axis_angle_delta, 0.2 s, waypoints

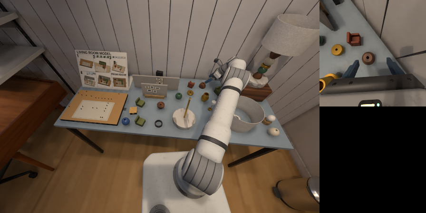R 758 -308 87, 32 39 -86, 78 -62 1, 82. Base. Camera -2 146 752, 60 -3 -80, -6 -100 0

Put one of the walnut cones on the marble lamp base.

position: -0.9 2.1 -3.0; rotation: -0.37 0.18 0.91 0.4
base: -0.1 0.0 0.0
